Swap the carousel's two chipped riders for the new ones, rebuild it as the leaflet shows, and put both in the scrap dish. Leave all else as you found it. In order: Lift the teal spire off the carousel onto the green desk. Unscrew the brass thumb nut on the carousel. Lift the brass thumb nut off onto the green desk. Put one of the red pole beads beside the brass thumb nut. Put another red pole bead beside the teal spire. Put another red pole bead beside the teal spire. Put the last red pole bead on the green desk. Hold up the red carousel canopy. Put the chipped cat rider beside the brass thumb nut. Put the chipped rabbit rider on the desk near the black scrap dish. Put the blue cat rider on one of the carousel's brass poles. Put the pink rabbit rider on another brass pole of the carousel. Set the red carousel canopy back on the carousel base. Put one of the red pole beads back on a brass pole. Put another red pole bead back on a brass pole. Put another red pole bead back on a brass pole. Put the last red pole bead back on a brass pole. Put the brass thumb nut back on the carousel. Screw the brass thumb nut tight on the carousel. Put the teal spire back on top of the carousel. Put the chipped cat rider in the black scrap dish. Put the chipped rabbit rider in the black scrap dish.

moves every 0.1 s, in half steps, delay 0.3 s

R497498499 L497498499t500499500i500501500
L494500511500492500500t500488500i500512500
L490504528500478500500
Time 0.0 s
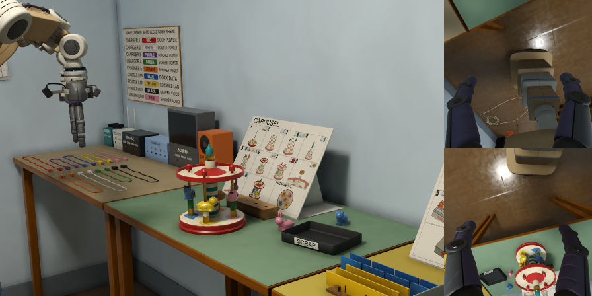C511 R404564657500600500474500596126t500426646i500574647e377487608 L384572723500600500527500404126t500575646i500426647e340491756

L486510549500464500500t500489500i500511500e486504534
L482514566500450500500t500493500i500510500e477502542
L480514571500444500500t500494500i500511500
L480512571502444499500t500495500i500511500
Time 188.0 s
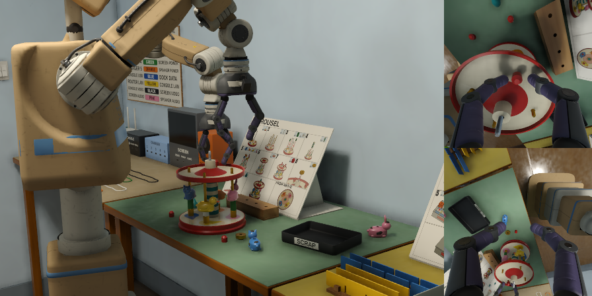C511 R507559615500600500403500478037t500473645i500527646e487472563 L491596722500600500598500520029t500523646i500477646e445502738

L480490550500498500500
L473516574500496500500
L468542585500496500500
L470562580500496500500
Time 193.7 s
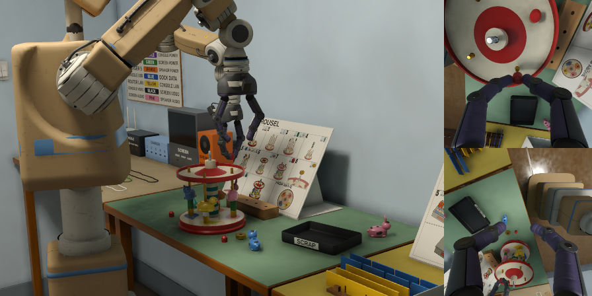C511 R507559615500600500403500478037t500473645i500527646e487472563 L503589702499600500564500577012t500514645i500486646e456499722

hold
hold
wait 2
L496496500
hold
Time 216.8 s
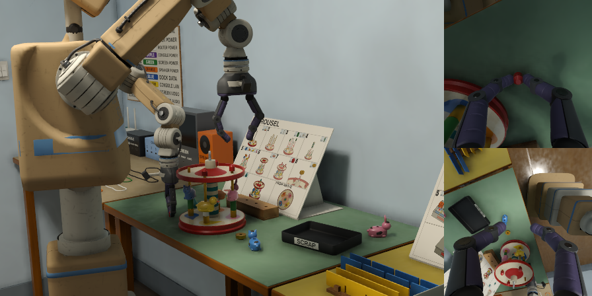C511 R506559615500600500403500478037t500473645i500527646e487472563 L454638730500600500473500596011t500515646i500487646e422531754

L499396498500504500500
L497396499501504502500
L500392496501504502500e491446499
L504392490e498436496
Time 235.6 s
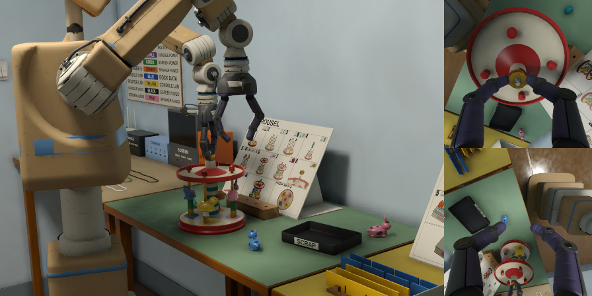C511 R507559615500600500403500478037t500473645i500527646e487472563 L487587706500600500542500591023t500520646i500480646e446493733

L495500498502608499500
L496500500500608500500
L496500500500610500500
L497498499500610500500
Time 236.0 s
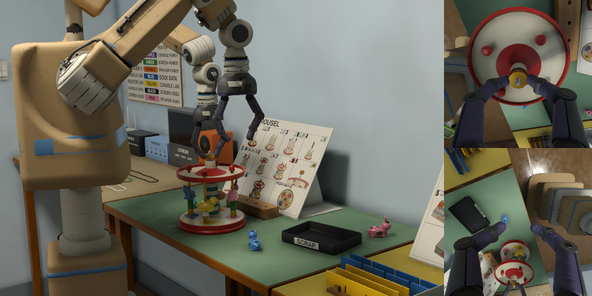C511 R507559615500600500403500478037t500473645i500527646e487472563 L487588706500600500595500530023t500520646i500481646e446491731

L497500499502610499500
L497500499502610499500
L497500499500608500500
L497500499500610500500
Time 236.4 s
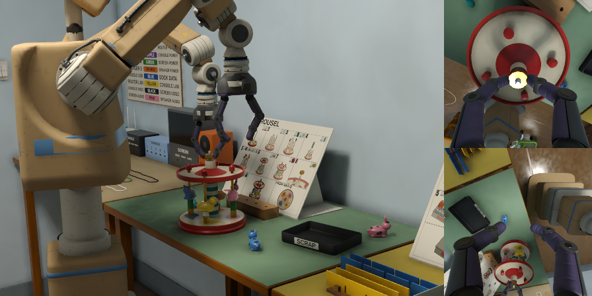C511 R507559615500600500403500478037t500473645i500527646e487472563 L487588706500600500586500449023t500520646i500481646e445489730

L497500499500610500500
L497498499500610500500
L497498499500612500500
L497500497500610500500
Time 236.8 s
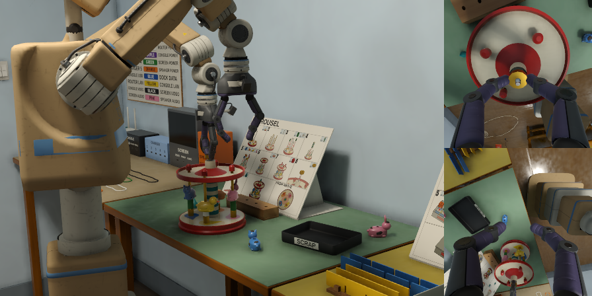C511 R507559615500600500403500478037t500473645i500527646e487472563 L487588706500600500522500402022t500520646i500481646e446486728

L497500497500596500500
L497500497500554500500
hold
L497498499500502500500
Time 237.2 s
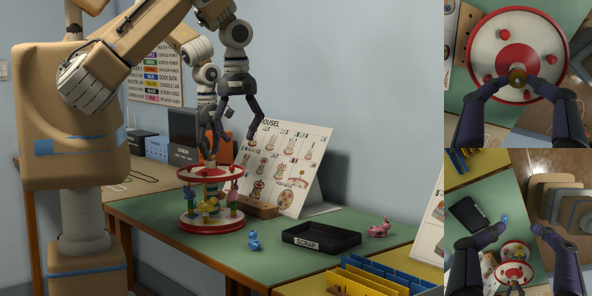C511 R507559615500600500403500478037t500473645i500527646e487472563 L487588706500600500443500418022t500519645i500480646e446484726

hold
hold
Lt500493498i500511496
Lt500498499i500503499
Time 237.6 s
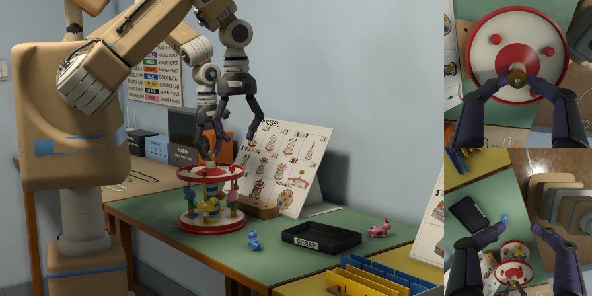C511 R507559615500600500403500478037t500473645i500527646e487472563 L487588706500600500431500427023t500519645i500480646e446483725

Lt500502500i500499500
Lt500504500i500497500
Lt500504500i500496500
Li500497500
L498498496t500502500
Lt500502500
L498498496500486500500
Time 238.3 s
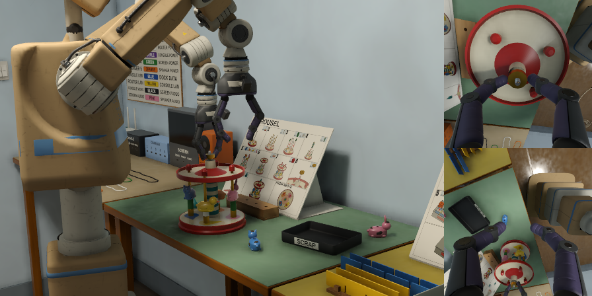C511 R507559615500600500403500478037t500473645i500527646e487472563 L486588706500600500431500427031t500524645i500476646e446483725

L499496498500446500500i500499500e504532524
L499496498500410500500e503558544
L497498499500394500500e505558537
L497498499502394499500
L497498499503390501500t500501501
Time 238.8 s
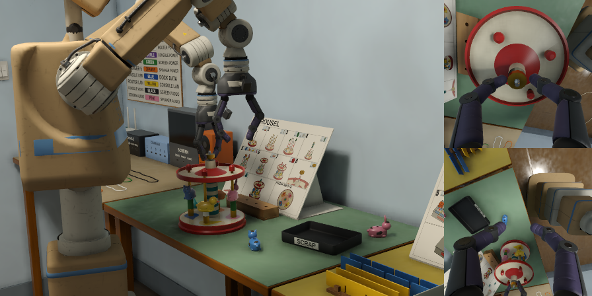C511 R507559615500600500403500478037t500473645i500527646e487472563 L487588706500600499454499411034t500526646i500475646e446489731

L497498497500392500500
L498496496500394500500
L497496497500392500500e506508498
L499498498500394500500
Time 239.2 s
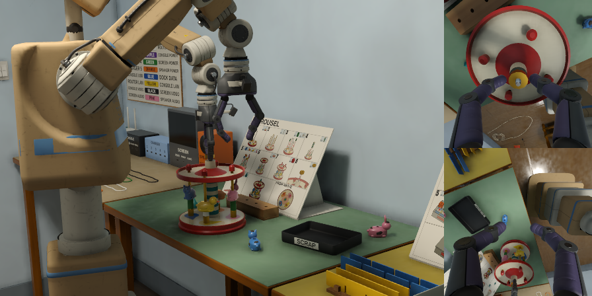C511 R507559615500600500403500478037t500473645i500527646e487472563 L487588706500600500524500403035t500526646i500474646e446494733

L499498498500394500500
L498496496500396500500e506508498
L498496496500392500500
L497496497500390500500e505504496
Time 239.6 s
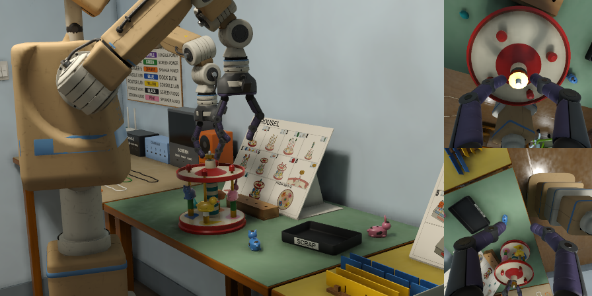C511 R507559615500600500403500478037t500473645i500527646e487472563 L487588706500600499588499452036t500527646i500474646e446497735

L497498499500392500500e504496494
L499498498500392500500
L499496498500394500500e505502496
L497496499501392502500e504496494
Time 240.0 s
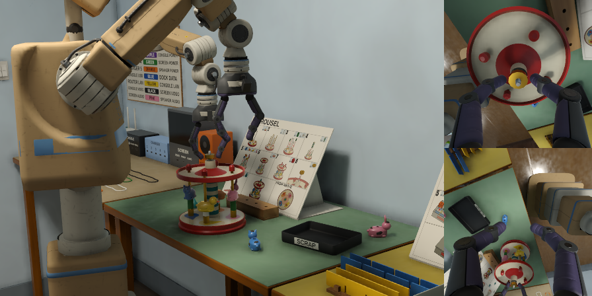C511 R507559615500600500403500478037t500473645i500527646e487472563 L487588706500600499592500540036t500527646i500474646e446498735

L497496497500394500500
L498498496500392500500e504510500
L499498498500392500500e504496494
L499496498500392500500
